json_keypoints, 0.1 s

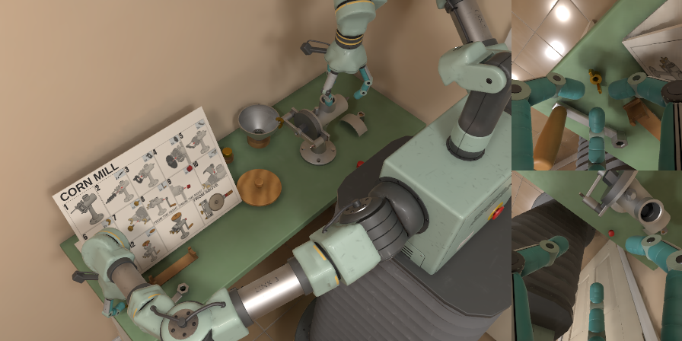R 371 -62 339, 0 0 -100, 13 -99 0, 68, tips 0 -42 146, 37 21 146, -36 21 147. L 410 579 37, 0 -1 -100, 97 -22 0, 28, tips 0 22 132, 19 -11 132, -19 -11 133. Base. Camera -194 713 1227, 46 -41 -79, -66 -75 0
{"right": {"points": [371.2, -61.8, 459.0, 365.7, -18.1, 339.0, 377.2, -105.8, 339.1], "thumb": [0.0, -41.9, 146.5], "index": [36.8, 21.3, 146.4], "middle": [-36.4, 21.1, 146.8]}, "left": {"points": [410.5, 580.2, 157.1, 433.7, 574.1, 37.1, 386.9, 584.8, 37.1], "thumb": [0.0, 21.9, 132.4], "index": [19.3, -10.7, 132.4], "middle": [-19.3, -10.9, 132.7]}, "base": [0.0, 0.0, 0.000]}

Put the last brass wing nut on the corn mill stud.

{"right": {"points": [371.0, -61.8, 459.1, 365.6, -18.3, 339.0, 377.1, -105.7, 339.1], "thumb": [0.0, -42.2, 146.3], "index": [36.5, 21.2, 146.3], "middle": [-36.2, 20.9, 146.1]}, "left": {"points": [410.4, 581.2, 149.8, 433.1, 573.6, 29.8, 387.0, 587.1, 29.8], "index": [19.5, -10.8, 132.5], "middle": [-19.2, -10.5, 132.1]}, "base": [0.0, 0.0, 0.001]}
